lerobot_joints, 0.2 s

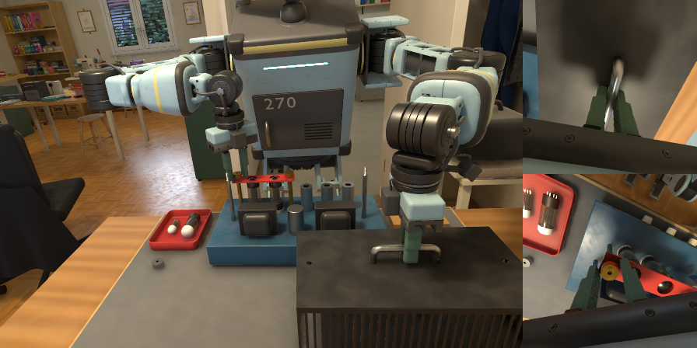R joints 117 43 -93 131 89 -88 52, 364 -151 360, -1 0 -100, -59 80 1, 29. L joints 111 22 -88 62 85 -88 -50, 637 179 330, 1 1 -100, 100 1 1, 11. Torso joints 412. Base. Camera 1102 20 691, -90 -14 -41, -11 99 -9
{"right_j1.pos": 116.6, "right_j2.pos": 43.0, "right_j3.pos": -93.2, "right_j4.pos": 131.2, "right_j5.pos": 88.7, "right_j6.pos": -87.5, "right_j7.pos": 51.7, "right_grip.pos": 27, "left_j1.pos": 110.9, "left_j2.pos": 22.2, "left_j3.pos": -88.2, "left_j4.pos": 61.9, "left_j5.pos": 85.2, "left_j6.pos": -87.6, "left_j7.pos": -49.6, "left_grip.pos": 10, "t1.pos": 412.1, "forward.pos": 0.0, "left.pos": 0.0, "turn_left.pos": 0.0}

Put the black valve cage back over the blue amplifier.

{"right_j1.pos": 116.7, "right_j2.pos": 42.8, "right_j3.pos": -93.7, "right_j4.pos": 131.0, "right_j5.pos": 88.6, "right_j6.pos": -87.3, "right_j7.pos": 21.7, "right_grip.pos": 27, "left_j1.pos": 110.7, "left_j2.pos": 22.1, "left_j3.pos": -88.3, "left_j4.pos": 61.7, "left_j5.pos": 85.2, "left_j6.pos": -87.5, "left_j7.pos": -49.6, "left_grip.pos": 0, "t1.pos": 413.6, "forward.pos": -0.1, "left.pos": 0.0, "turn_left.pos": 0.0}
